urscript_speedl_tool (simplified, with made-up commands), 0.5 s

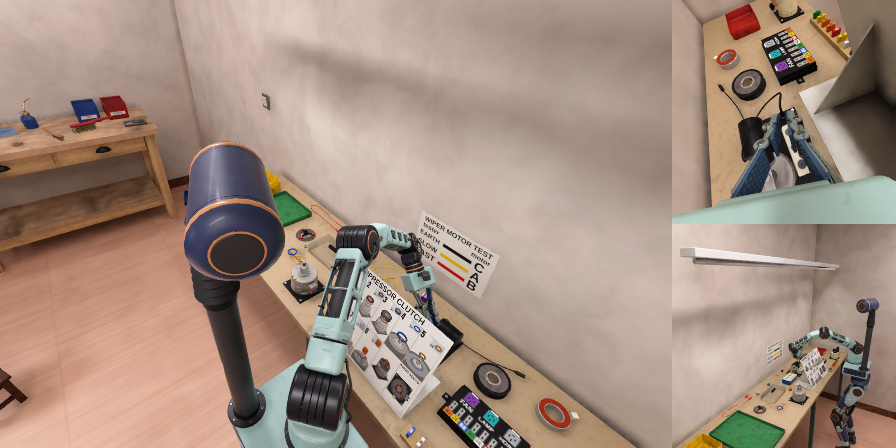R 375 911 695, 34 71 -62, -88 0 -48, 12. Base. Camera 1048, 3 59 81, 100 -5 0

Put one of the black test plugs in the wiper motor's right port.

speedl(in_tool([-0.033, -0.006, 0.027, -0.08, 0.01, -0.08]), a=5)
rq_move(255)
set_base([0.000, 0.000, 0.000])
